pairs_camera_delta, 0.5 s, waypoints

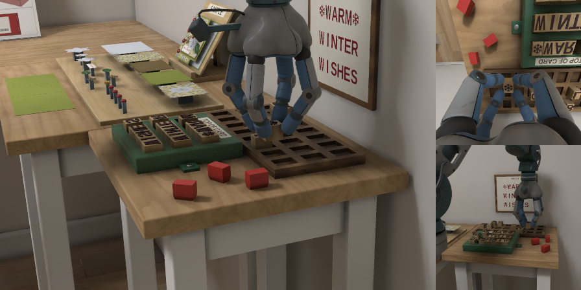R 74 -34 933, 5 94 33, 45 -31 84, 30, tips 0 -25 158, 25 0 158, 0 25 157, -24 0 158. Base. Camera 337, -4 -94 -33

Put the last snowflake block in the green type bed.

position x=-55 y=-26 z=+57 rotation rx=+0.0 ry=+0.4 rz=+0.3 grip=-3 thumb thumb_x=+0 thumb_y=+0 thumb_z=-1 index index_x=-1 index_y=+0 index_z=+0 middle middle_x=+0 middle_y=-2 middle_z=+0 ring ring_x=+0 ring_y=+0 ring_z=+0 | base forward=+0 left=+0 turn_left=+0.0
